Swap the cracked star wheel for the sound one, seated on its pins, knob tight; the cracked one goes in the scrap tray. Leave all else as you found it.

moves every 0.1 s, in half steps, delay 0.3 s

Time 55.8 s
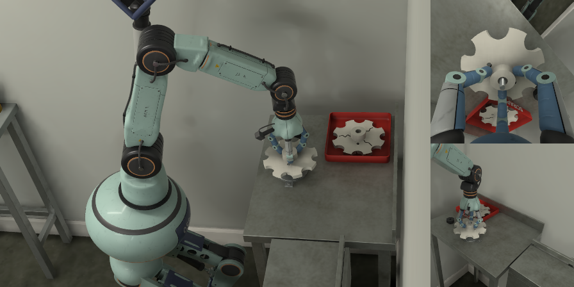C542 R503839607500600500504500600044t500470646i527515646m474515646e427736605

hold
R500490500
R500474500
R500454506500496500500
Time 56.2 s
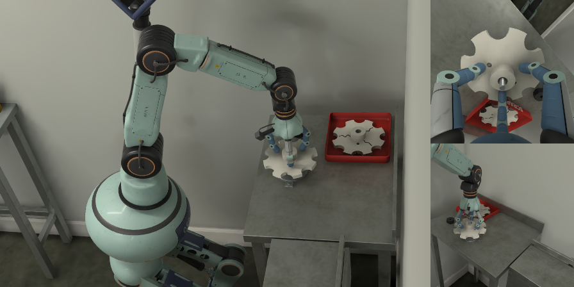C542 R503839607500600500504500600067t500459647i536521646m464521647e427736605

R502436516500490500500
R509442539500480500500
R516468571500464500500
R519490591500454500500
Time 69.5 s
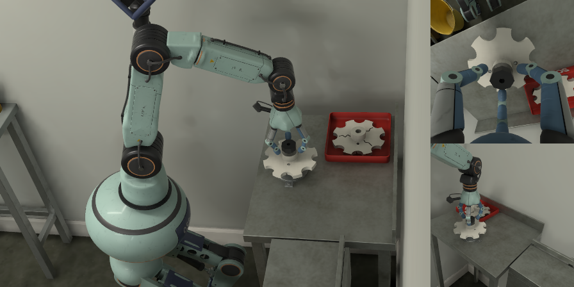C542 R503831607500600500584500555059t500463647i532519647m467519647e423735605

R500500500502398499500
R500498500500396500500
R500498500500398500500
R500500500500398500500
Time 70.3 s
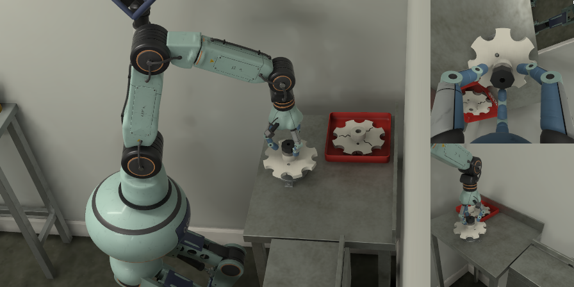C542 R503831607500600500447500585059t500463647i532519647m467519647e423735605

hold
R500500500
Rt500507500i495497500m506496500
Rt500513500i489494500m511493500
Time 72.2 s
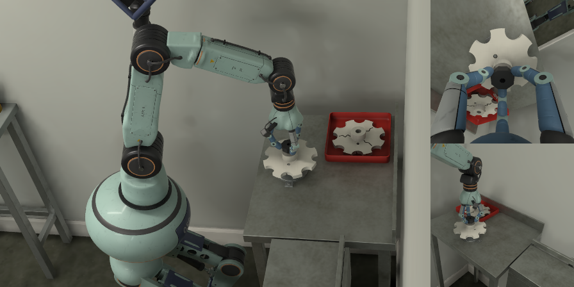C542 R503831606500600500478500598036t500474647i523513646m478513647e423735605

R501498502499604498500
R500498500499604498500
R501500502500604500500
R501500502500604500500
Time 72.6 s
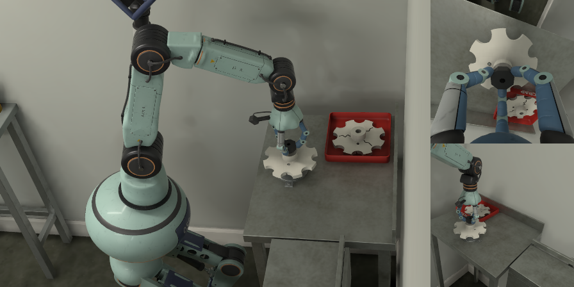C542 R503832606500600500552500586035t500474647i523512646m478513646e423735605

R500498500500602500500
R500498500498604501500
R501500502498606501500
R500500500497604499500
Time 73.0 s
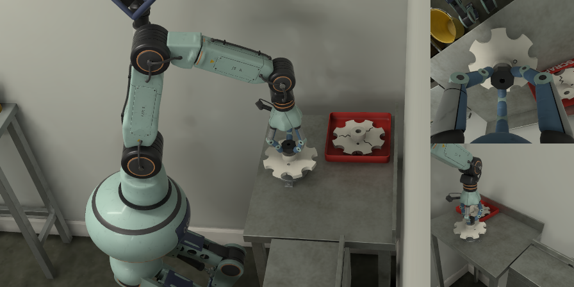C542 R503832607500600500597500525035t500474647i523512646m478512647e423735605

R500498500499604498500
R500498500500604500500
R500500500500604500500
R500500500498606501500
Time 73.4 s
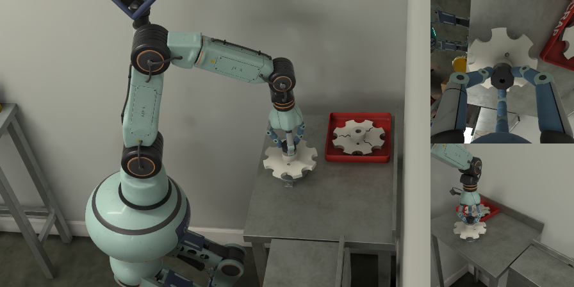C542 R503832607500600500587500451035t500474647i523513646m478513647e423735605

R500498500498606501500
R500500500498604501500t500523489m526482483
R500500500497604499500
R500498500497604499500
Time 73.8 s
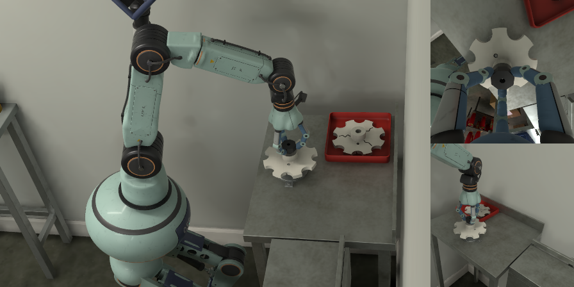C542 R503832607500600500527500404035t500474647i523513646m478513647e423735605

R500498500500604500500i473486484m527482483
R500500500500596500500
R500500500500560500500
R500498500500522500500
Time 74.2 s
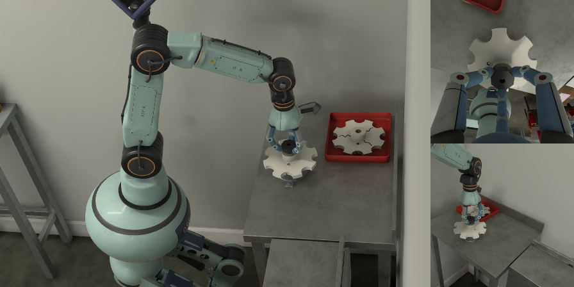C542 R503832607500600500452500412035t500474647i523513646m478513647e423735605

Rt500518493i479490490m520485489
Rt500517493i480490490m519486489
Rt500519491i477489488m522484487
Rt500522490i475487486m525483485
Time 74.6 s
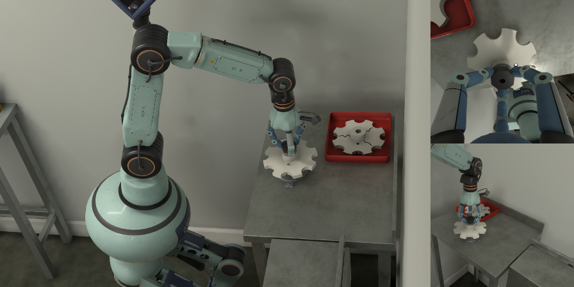C542 R503832607500600500418500443035t500475647i523513646m478513647e423735605

Rt500511496i487493495m513491494
R498500501500496500500t500499500i500499500m501500500
R498500501500494500500t500498500i502501500m498501500
Rt500496500i504502500m497502500
R500500500t500490500i509505500m491506500
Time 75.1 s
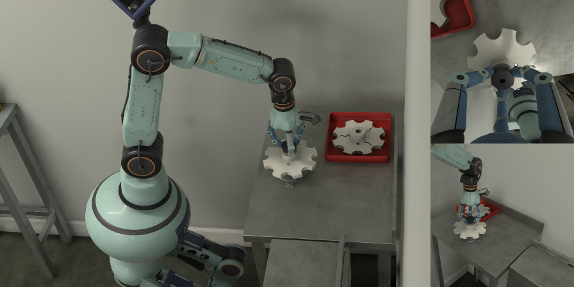C542 R503832607500600500418500442036t500474647i523513646m477513647e423735605

Rt500489500i509506500m491506500
R500500500500478500500t500493500i506503500m494504500
R500500500500440500500t500499500i502501500
R500500500500412500500
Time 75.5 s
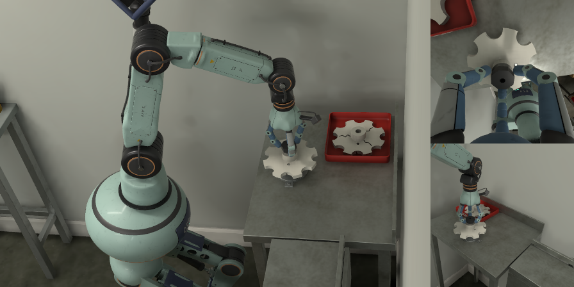C542 R503832607500600500420500440050t500466647i529516647m472516647e423735605

R500500500500402500500
R500500500500398500500
R500500500501396502500
R500500500501396502500
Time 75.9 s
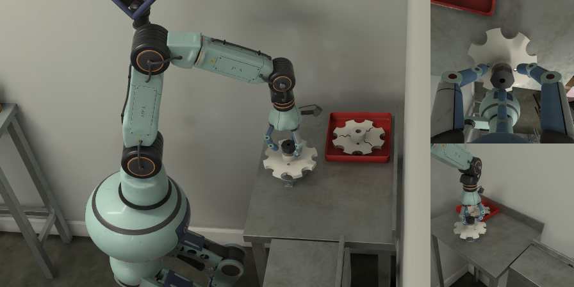C542 R503832607500600500456500410058t500463647i533519647m468519647e423735605

R500500500503396501500
R500500500502396499500
R500500500502396499500
R500500500500396500500
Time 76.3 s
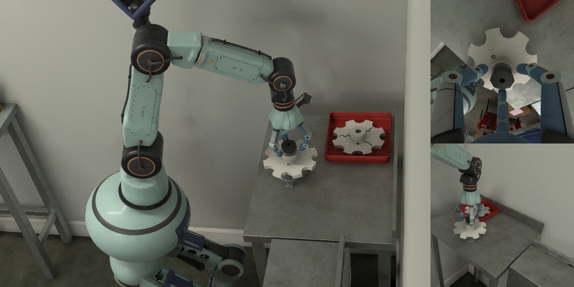C542 R503832607500600500531500405058t500463647i532519647m468519647e423735605

R500500500501398502500
R500500500501396502500
R500500500500396500500
R500500500502396499500
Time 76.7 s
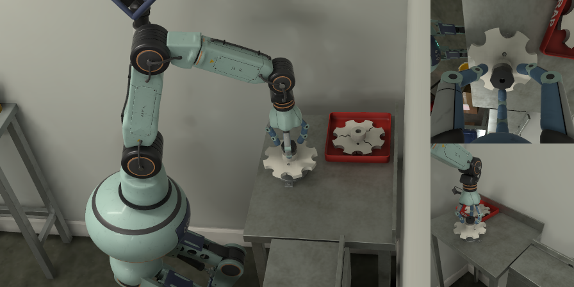C542 R503832607500600500588500453058t500463647i532519647m468519647e423735605

R500500500503396501500
R500500500500396500500
R500500500500396500500
R500500500500398500500
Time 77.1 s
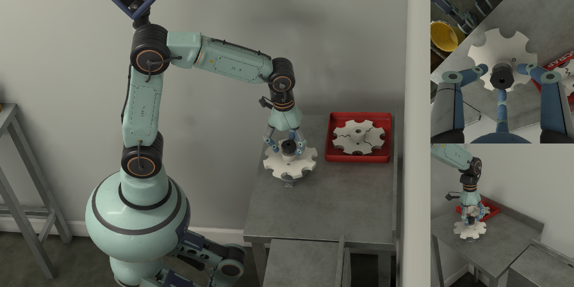C542 R503832607500600500596500528058t500463647i532519647m468519647e423735605

R500500500500398500500
R500500500501396502500
R500500500501396502500
R500500500500396500500
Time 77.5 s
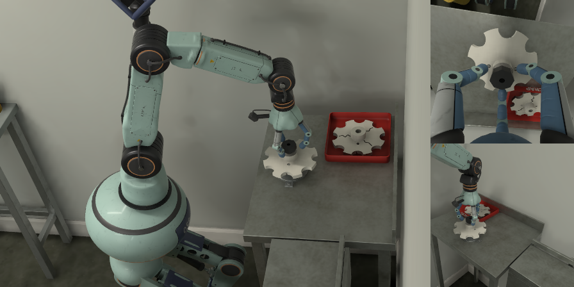C542 R503832607500600500549500587058t500463647i532519647m468519647e423735605

R500500500502398499500
R500500500503398501500
R500500500500396500500
R500500500500420500500
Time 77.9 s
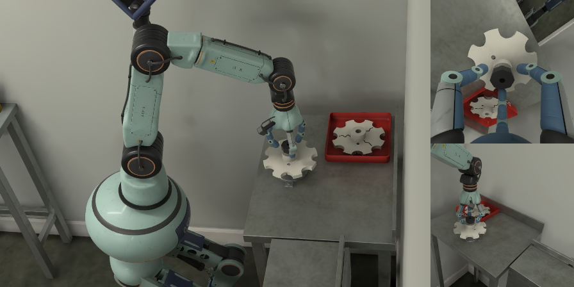C542 R503832607500600500474500597058t500463647i532519647m468519647e423735605

R500500500500460500500
hold
hold
Rt500507500i495497500m506497500
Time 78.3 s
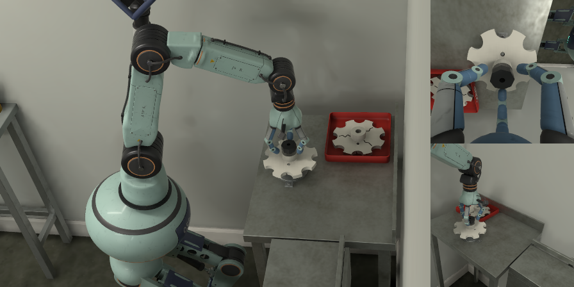C542 R503832607500600500421500562058t500463647i532519647m468519647e423735605

Rt500513500i490494500m511493500
Rt500513500i490494500m511493500
Rt500506499i491495500m506497499
Rt500501499i495497500m502499499
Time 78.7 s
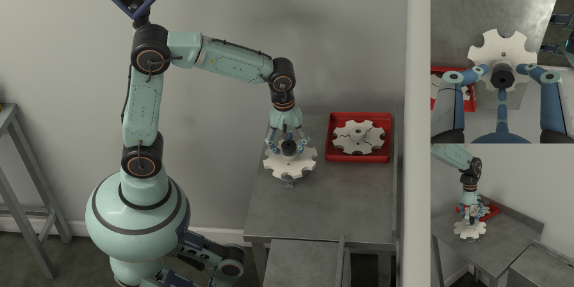C542 R503832607500600500420500560053t500466647i531518647m470517647e423735605

Rt500508497i493496497m510494496
Rt500518493i482490491m521488490
Rt500521491i478487488m525486487
R498500501500508500500i479488489
R498498501500542500500t500518493m522488489
R498498501500582500500t500519492m522487489
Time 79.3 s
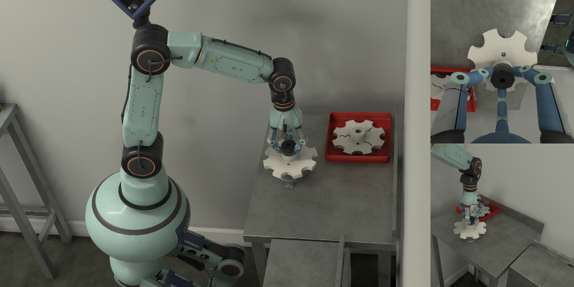C542 R503832607500600500420500560036t500475647i523513647m477513647e423735605

R498498501500602500500t500521491i477487487m524486487
R498498501500606500500t500522489i475486485m526485485
R498498501498606501500t500523490i474486485m527485485
R498498501498602501500
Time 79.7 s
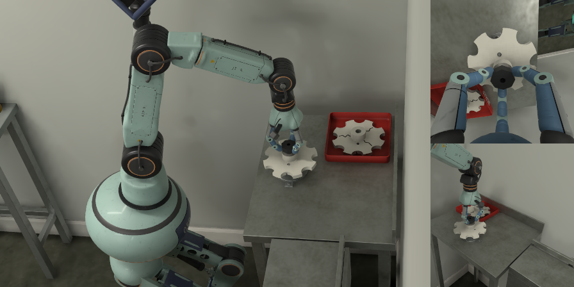C542 R503832607500600500450500587036t500475647i523513647m478513647e423735605

R498498501500604500500
R498498501499604498500
R499498503499606498500
R499498503500604500500t500521490i475486486m526485485
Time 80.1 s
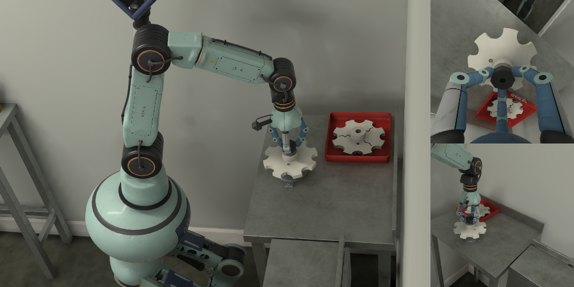C542 R503832606500600500524500597035t500475647i523513646m478512647e424735605

R499498503500606500500
R501498502500604500500i476486487m526486486
R501498502500604500500
R501498502498606501500
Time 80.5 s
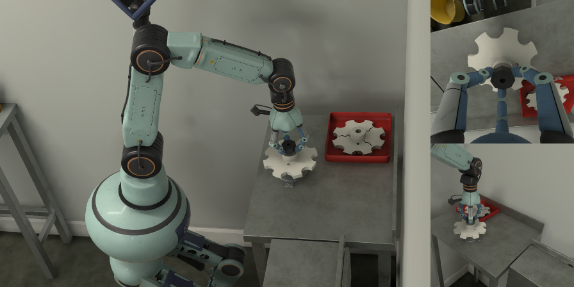C542 R503832606500600500585500552035t500475647i523513646m477512647e423735605

R501498502498606501500
R501498502499604498500
R501498502499604498500
R501498502499604498500
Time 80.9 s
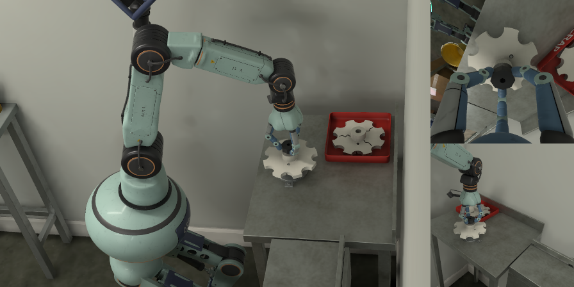C542 R503832606499600500597500477035t500475647i523513646m477513647e423735605

R503498501498606501500
R503498501498604501500
R503498501499604498500
R502498499499602498500
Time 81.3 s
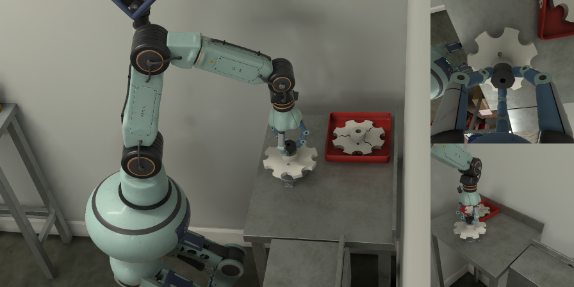C542 R503832607500600500554500416035t500475647i523513646m478513647e423735605

R502498499500606500500
R502498499498606501500
R502498499498604501500
R500498500497598499500i476485486m526485486
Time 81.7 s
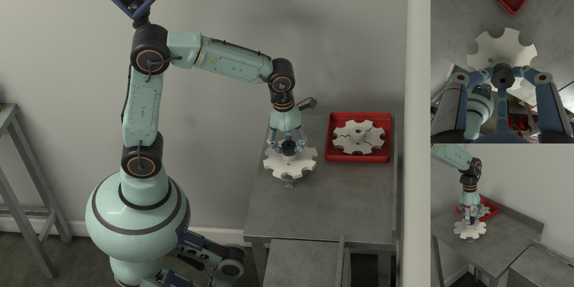C542 R503832607500600500480500402035t500475647i523513646m477513647e423735605

R499498498499560498500
R499498498500522500500
Rt500519492i478486488m523486488
Rt500521491i475485486m525485486
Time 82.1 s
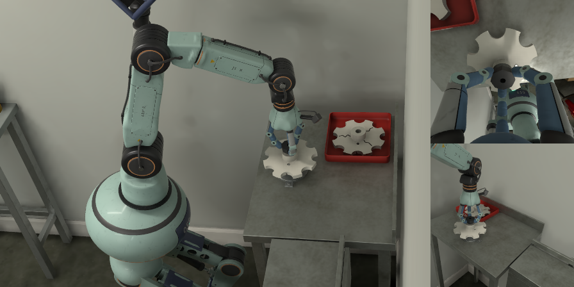C542 R503832607500600500420500440035t500475647i523513646m478513647e423735605

R499498498500498500500t500516493i481489490m520488490
R500498500500496500500t500506498i493496497m507496497
R500498500500494500500t500499500i501500500m499501500
Rt500497500i503501500m497502500
R499500498500498500500t500495500i504502500m496503500
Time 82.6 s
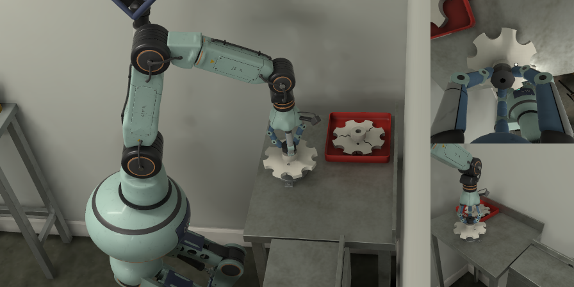C542 R503832607500600500418500443035t500475647i523513646m477513647e423735605

Rt500489499i510505499m491506499
R500500500500492500500i507504500m493505500
R500500500500460500500t500494500m495503500
R500500500500424500500i501501500
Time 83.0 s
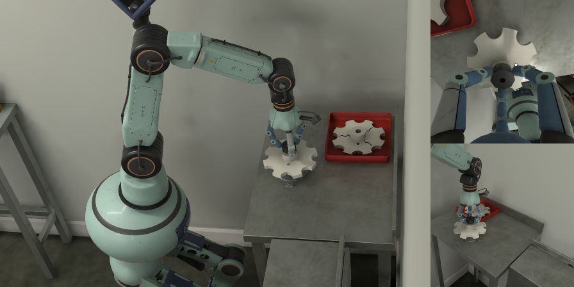C542 R503832607500600500419500441042t500472647i526514647m474514647e423735605

R500500500501404502500
R500500500501400502500
R500500500500398500500
R500500500502396499500
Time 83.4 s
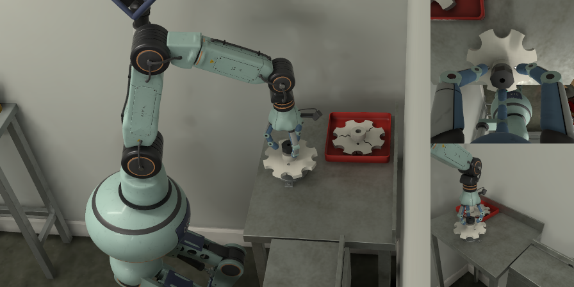C542 R503832607500600500440500420058t500463647i532518646m468519647e423735605

R500500500503396501500
R500500500501398502500
R500500500500398500500
R500500500500396500500
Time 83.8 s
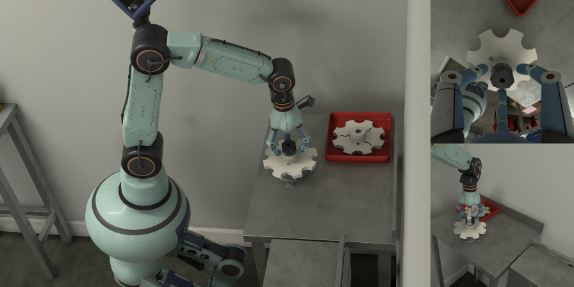C542 R503832607500600500512500401058t500463647i532518646m468519647e423735605

R500500500501396502500
R500500500503396501500
R500500500503396501500
R500500500500396500500
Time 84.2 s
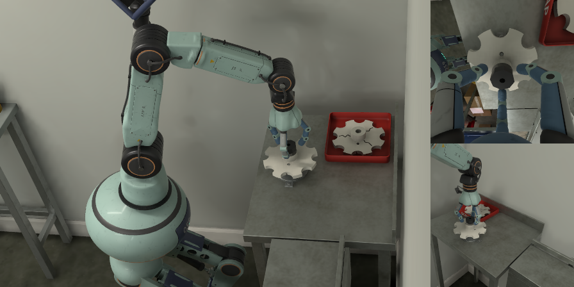C542 R503832607500600500578500437058t500463647i532518646m468519647e423735605

R500500500500396500500
R500500500500398500500
R500500500503398501500
R500500500503396501500
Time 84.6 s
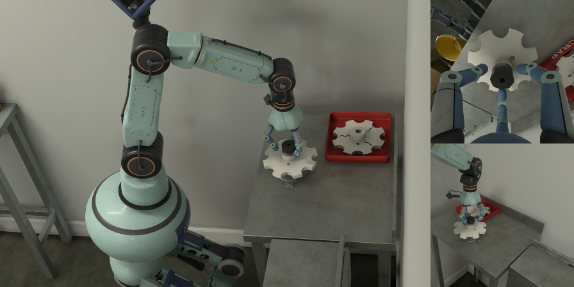C542 R503832607500600500600500510058t500463647i532518646m468519647e423735605

R500500500500396500500
R500500500500396500500
R500500500500396500500
R500500500500398500500
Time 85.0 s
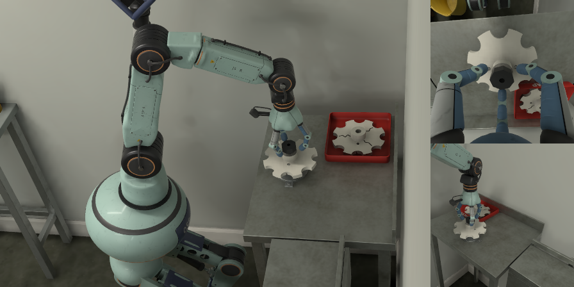C542 R503832607500600501564500576058t500463647i532518646m468519647e423735605

R500500500500398500500
R500500500503396501500
R500500500503396501500
R500500500500404500500
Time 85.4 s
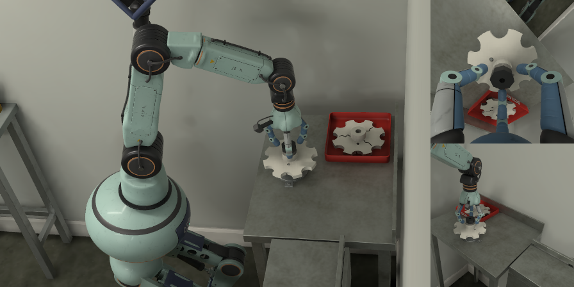C542 R503832607500600500493500600058t500463647i532518646m468519647e423735605

R500500500500440500500
hold
hold
hold
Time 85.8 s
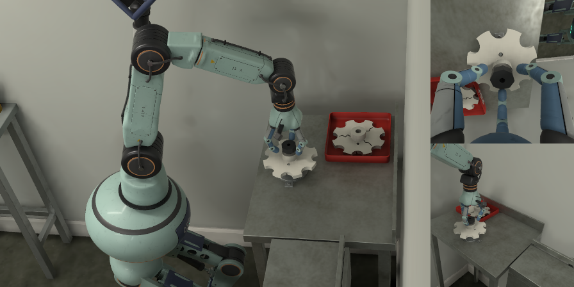C542 R503832607500600500427500568058t500463647i532518646m468519647e423735605

Rt500512500i490494500m511494500
hold
Rt500513500i490494501m511494500
Rt500504499i496498499m505497498
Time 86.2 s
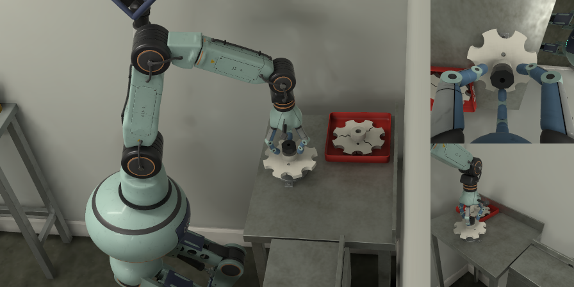C542 R503832607500600500420500560058t500463647i532518646m468519647e424735605

Rt500513494i484491492m516491492
Rt500519490i476486486m523486486
R500500500500522500500t500518492i478487488m521487488
R500500500499564498500t500519491i477486487m523486487
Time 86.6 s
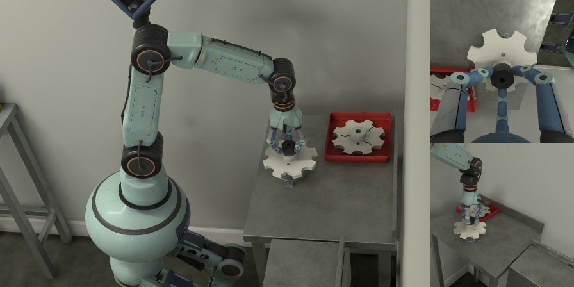C542 R503832607500600500420500561038t500474647i524514647m477513647e424735605

R500498500499592498500i476486487
R500498500500602500500t500521490i474485485m525484485
R500498500498604501500t500524488i471483482m528483482
R500498500498604501500t500526486i468482479m531481479
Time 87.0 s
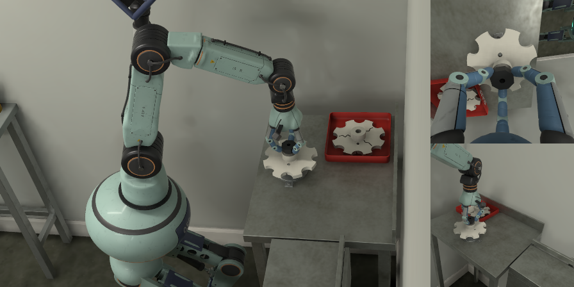C542 R503832607500600500443500582036t500474646i523513646m478513646e423735605

R500498500500604500500t500527485i467481477m532480477
R500498500499604498500m532480478
R500498500497606499500m531480478
R500498500498604501500
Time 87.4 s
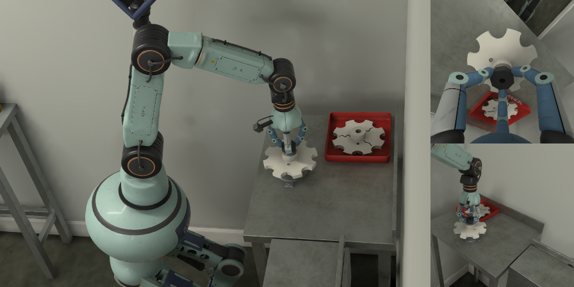C542 R503832607500600500515500599035t500475646i523513646m479513646e424735605

R500498500500604500500
R500498500500604500500
R500498500500606500500
R500498500498606501500
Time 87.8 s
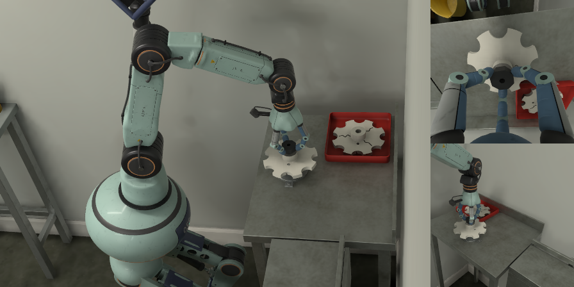C542 R503832607500600500580500560035t500475646i523513645m479513646e424735605

R500498500497604499500
R500498500497602499500
R500498500500606500500
R500498500500606500500
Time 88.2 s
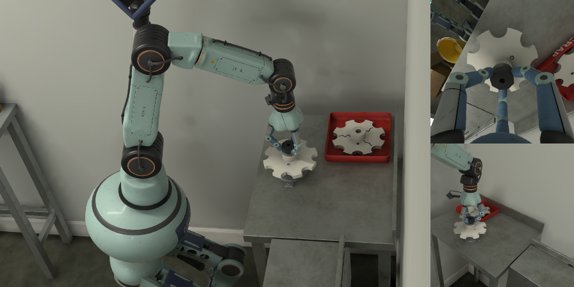C542 R503832606500600500599500487035t500475646i523513645m479513646e424735605

R500498500498602501500
R501498502498604501500
R500498500499604498500
R500498500499604498500i468480478m531479478
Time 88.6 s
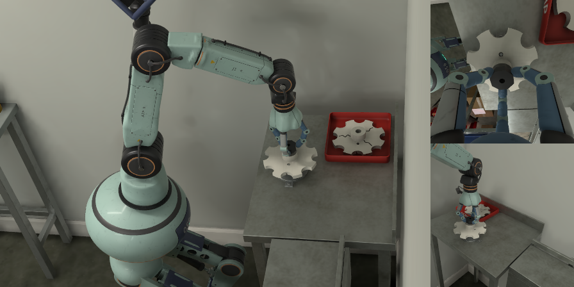C542 R503832606500600500562500421035t500475646i523513645m479513646e424735605

R500498500498604501500
R500498500498604501500
R501498502500604500500
R501498502500604500500
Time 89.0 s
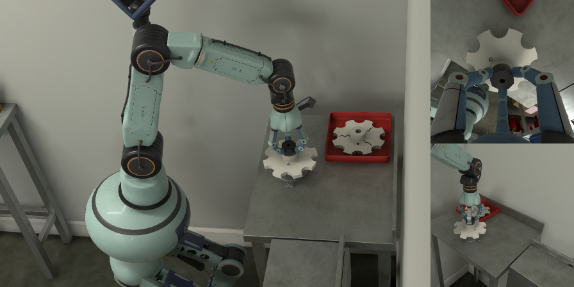C542 R503833606500600500489500401035t500475646i523513645m479513646e423735605

R500498500498580501500
R500498500498540501500
R500498500500512500500t500525488i470482481m528480481
Rt500519491i477485487m521483487
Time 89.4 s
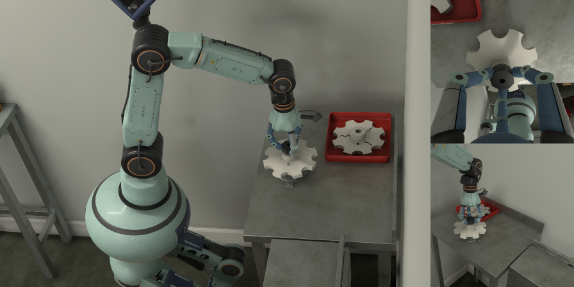C542 R503833606500600500424500435035t500475645i523513645m479513646e424735605

Rt500520491i475484486m523483486
Rt500523489i472482483m526481483
R501498502t500519491i477486487m522485487
R501498502500496500500t500507498i492495497m508494497
R501498502500494500500t500499500i501500500m499500500
